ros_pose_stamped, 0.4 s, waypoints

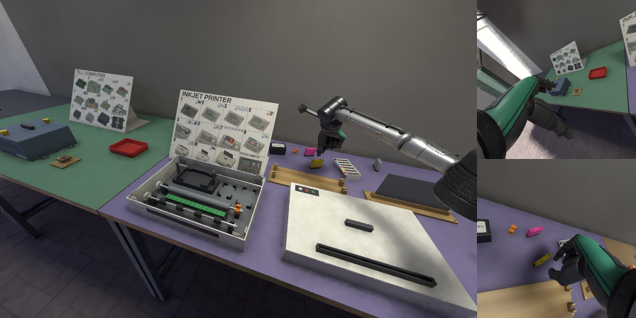R 609 -558 100, 1 0 -100, 39 -92 0, 8, tips 15 30 124, 16 64 125, 6 43 74, -10 40 66, -21 40 59. L 535 392 374, 33 1 -94, -94 -1 -33, 96, tips 15 12 123, 21 -106 124, 4 -106 125, -13 -107 122, -28 -104 102. Base. Camera 173 -34 439, 77 -30 -56, -32 -94 6
right_pose: {position: {x: 0.6092, y: -0.5580, z: 0.1003}, orientation: {x: 0.980, y: 0.198, z: 0.003, w: 0.001}}
right_gripper: {position: 0.0085}
right_thumb: {thumb_x: 0.0150, thumb_y: 0.0299, thumb_z: 0.1239}
right_index: {index_x: 0.0156, index_y: 0.0636, index_z: 0.1252}
right_middle: {middle_x: 0.0062, middle_y: 0.0431, middle_z: 0.0738}
right_ring: {ring_x: -0.0097, ring_y: 0.0399, ring_z: 0.0659}
right_little: {little_x: -0.0213, little_y: 0.0395, little_z: 0.0590}
left_pose: {position: {x: 0.5354, y: 0.3916, z: 0.3736}, orientation: {x: -0.701, y: 0.692, z: -0.116, w: 0.124}}
left_gripper: {position: 0.0960}
left_thumb: {thumb_x: 0.0151, thumb_y: 0.0120, thumb_z: 0.1231}
left_index: {index_x: 0.0211, index_y: -0.1057, index_z: 0.1242}
left_middle: {middle_x: 0.0040, middle_y: -0.1062, middle_z: 0.1253}
left_ring: {ring_x: -0.0125, ring_y: -0.1069, ring_z: 0.1216}
left_little: {little_x: -0.0281, little_y: -0.1044, little_z: 0.1022}
base: {forward: 0.0000, left: 0.0000, turn_left: 0.000}

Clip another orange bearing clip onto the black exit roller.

right_pose: {position: {x: 0.6060, y: -0.5560, z: 0.1045}, orientation: {x: 0.980, y: 0.197, z: 0.005, w: 0.003}}
right_gripper: {position: 0.0086}
right_thumb: {thumb_x: 0.0151, thumb_y: 0.0297, thumb_z: 0.1239}
right_index: {index_x: 0.0155, index_y: 0.0634, index_z: 0.1252}
right_middle: {middle_x: 0.0061, middle_y: 0.0432, middle_z: 0.0737}
right_ring: {ring_x: -0.0097, ring_y: 0.0398, ring_z: 0.0659}
right_little: {little_x: -0.0210, little_y: 0.0396, little_z: 0.0582}
left_pose: {position: {x: 0.5318, y: 0.3949, z: 0.3743}, orientation: {x: -0.701, y: 0.692, z: -0.118, w: 0.124}}
base: {forward: 0.0205, left: -0.0266, turn_left: 0.040}
